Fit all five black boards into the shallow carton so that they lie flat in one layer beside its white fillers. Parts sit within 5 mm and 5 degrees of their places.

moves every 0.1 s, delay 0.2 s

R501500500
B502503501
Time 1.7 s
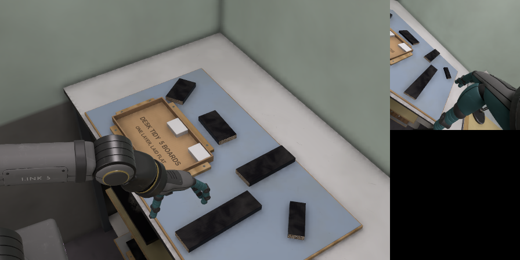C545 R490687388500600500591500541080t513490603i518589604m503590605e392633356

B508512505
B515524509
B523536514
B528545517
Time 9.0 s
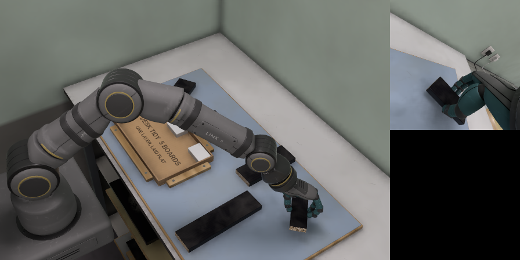C545 R559736421500600500598500482033t512516604i517562605m503562605e463656431

hold
R493491508
R484483518500498500500
R470482533500495500500
R459488545499491500500
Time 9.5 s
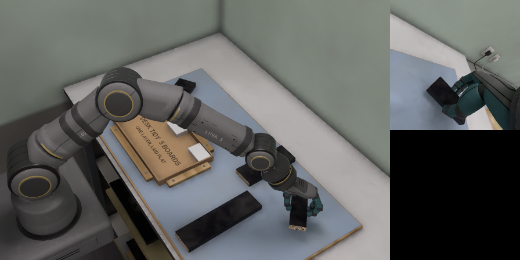C545 R558735422500600500598500482033t512516604i517562605m503562605e462655431

R451495554499488501500
R447498560499486501500
R445499562500485501500
R444500562500484501500
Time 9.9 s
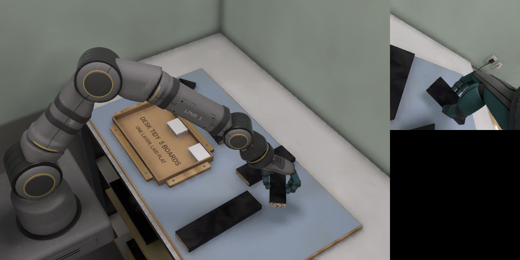C545 R546731437500600499600499492033t512516604i517562605m503562605e452647436

R444500562499484501500
R444500562499484501500
R444500562499485500500
R444500562500485500500
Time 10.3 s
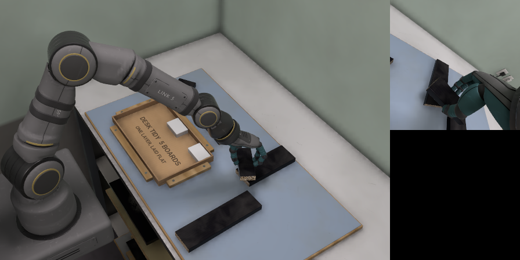C545 R527731458500600498600500510033t512516604i517562605m503562605e439640440

R444500562499485500500
R444500562499484501500
R444500562499484501500
R444500562500484501500
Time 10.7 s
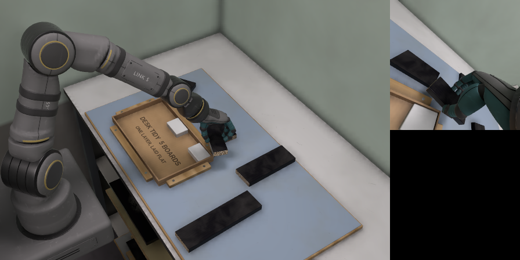C545 R509731478501600498596499527033t512516604i517562605m503562605e428637444

R445500562500484500500
R445500561500485500500
R448502557499487500500
R453506551500490500500
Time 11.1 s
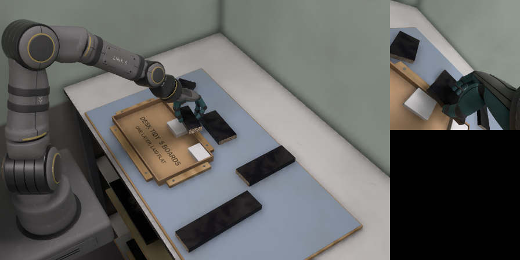C545 R491731499501600497590500544033t512516604i517562605m503562605e418637448

R465514538500494500500
R476520526
R488517513
R495510506
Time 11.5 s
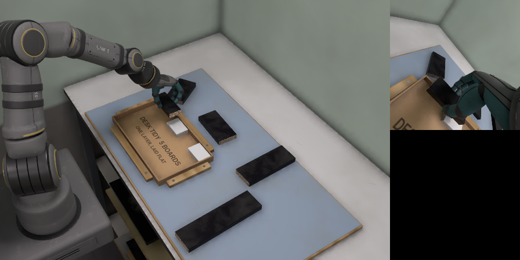C545 R476733515502600497585500553033t512516604i517562605m503562605e411640454

hold
hold
hold
hold
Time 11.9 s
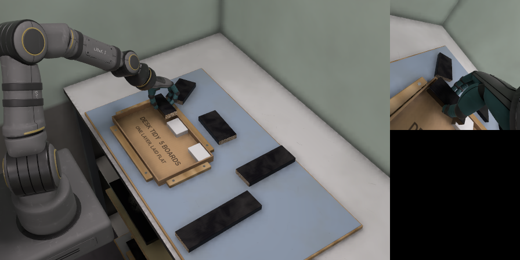C545 R474737518502600497585500553033t512516604i517562605m503562605e409643458

hold
R502499499
hold
hold
R501499499
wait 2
R500504499500499500500
R499507500
R500507501
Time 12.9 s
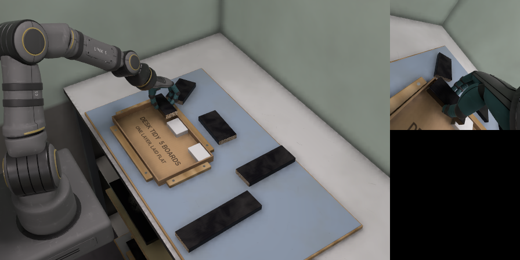C545 R474737518502600497585500553033t512516604i517562605m503562605e409643458

R501504502
R502503502502500501500
R502503500503500502500
R501502499504500502500
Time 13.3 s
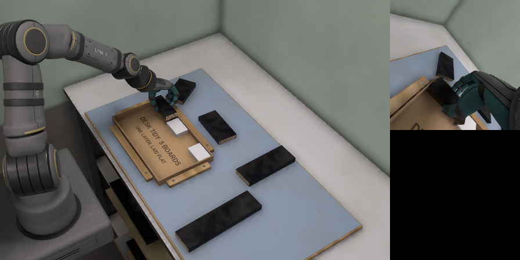C545 R474739518502600497584500554033t512516604i517562605m503562605e410644459

R501501499502500502500
hold
hold
hold
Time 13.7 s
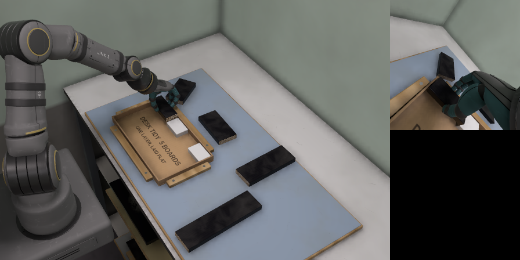C545 R474740518500600500584500554033t512516604i517562605m503562605e411643458

hold
Rt501510499i500493499m500497500
R501498499t501500500i500499500m500499500
Rt500499500i500501500m500501500
Rt500499500i500502500m500502500
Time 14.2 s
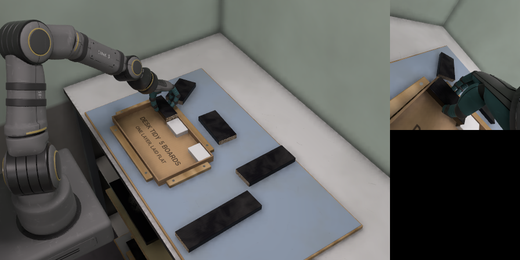C545 R474740519500600500584500554034t512515605i517562606m503563605e412643458

Rt500499500i500502500m500503500
R501498499t500498500i500503500m500503500
R506487497t500492500i500508500m500508500
R514476494500501500500t500488500i500513500m500513500
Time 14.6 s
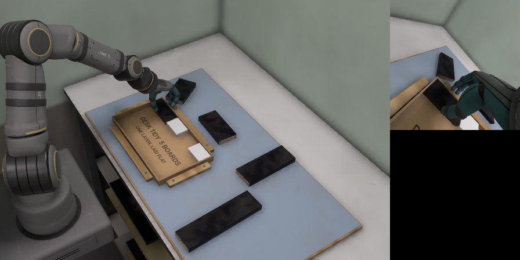C545 R474739518500600500584500554039t513513605i517565606m503565605e412643458

R532474487500502500500t500487500i500513500m500513500
R550480480500503500500
R565489474500503500500m501504500
R571495471500503500500
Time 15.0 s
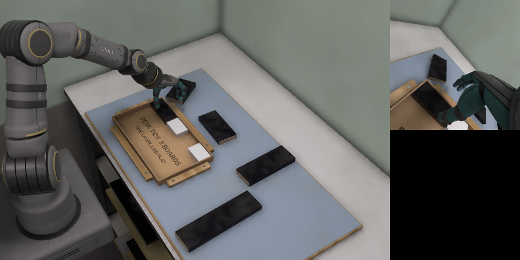C545 R480733516500600500585500553064t513501605i517578606m503578606e414641455

R570500471500503500500
R563504473500503500500
R549512479
R534518485501502500500
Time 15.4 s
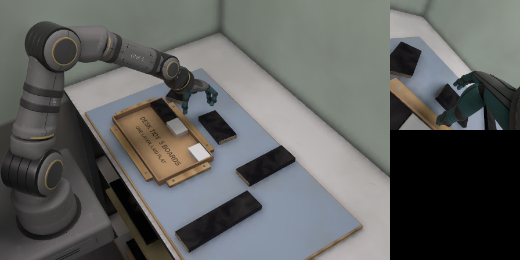C545 R502732507500600499587501550069t513498605i517580606m504580606e428641452

R518516492
R508509496
hold
R501500499
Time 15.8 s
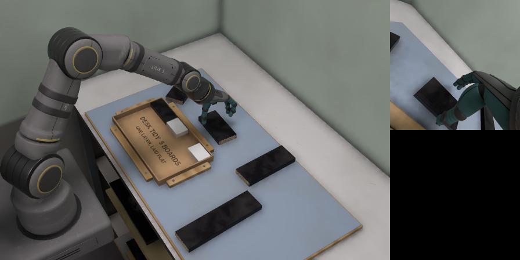C545 R513737502499600500588501548069t513498605i517580606m504580606e438645451

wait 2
R500509500500500499500
R500517501
R500521501
R500518500
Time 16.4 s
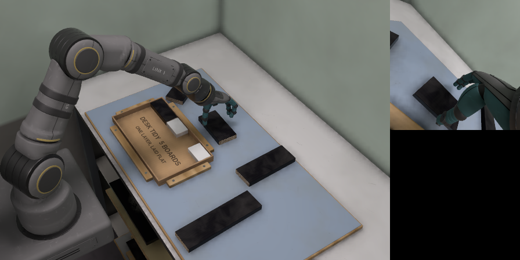C545 R513737502500600500588500548069t513498605i517580606m504580606e439645451

R500511499
R500506499
hold
hold
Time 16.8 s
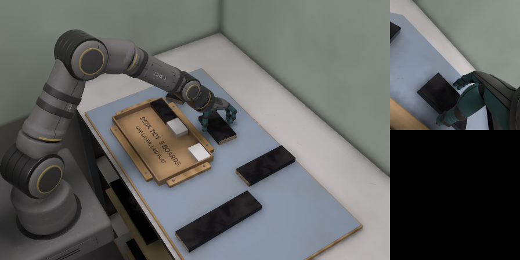C545 R513743503500600500588500548069t513498605i517580606m504580606e440648454

hold
Rt500504500i500497500m500496500
hold
Rt500504500i500497500m500496500
Rt500504500i500497500m500495500
Rt500504500i500497500m500495500
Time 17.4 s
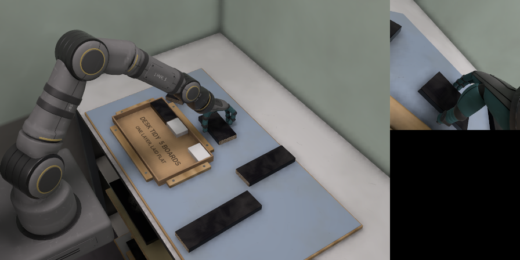C545 R513744503500600500588500548064t513501605i517578606m504578606e441648454

Rt500504500i500497500m500495500
Rt500501500i500497500m500500499
Rt500499500i500497500
hold
Rt500507500m500497500
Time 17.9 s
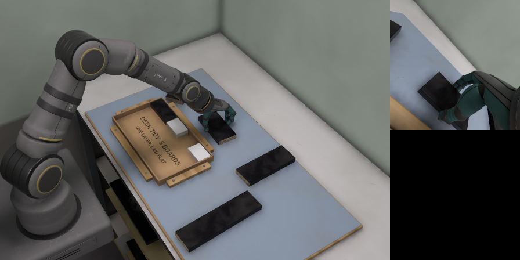C545 R513744503500600500588500548057t513504605i517574606m504574605e441648454

Rt500515499i500494500m500495500
Rt501521498i500490499m500493499
R501496499i500489499
R501489499t501520498i500487499m500491499
R501481500
R500475500
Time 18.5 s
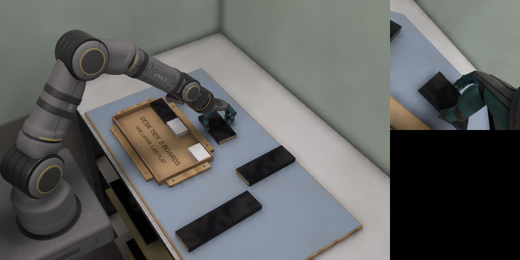C545 R513744502500600500588500548054t513507605i517573605m504573605e440648454

R500477500
R500484499
hold
hold
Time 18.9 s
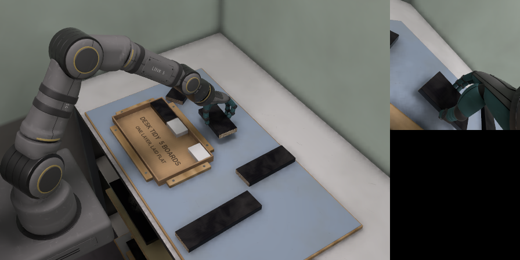C545 R513737502500600500588499548053t513506605i518572605m504573605e438645452

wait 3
R496492495500505500500
R491485489500512500500
R485483482500521500500
R482487477500527500500
